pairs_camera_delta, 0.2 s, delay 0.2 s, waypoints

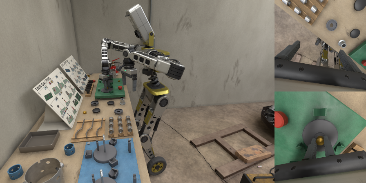R -260 -37 1345, -1 92 40, -63 31 -71, 20. L -52 -34 998, -1 92 40, -57 -33 75, 110. Base. Camera 571, 1 -92 -40

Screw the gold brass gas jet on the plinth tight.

R: position x=+0 y=-1 z=-1 rotation rx=-0.2 ry=+21.0 rz=+9.1 grip=+12 | L: position x=+0 y=-1 z=+0 | base forward=+0 left=+0 turn_left=+0.0
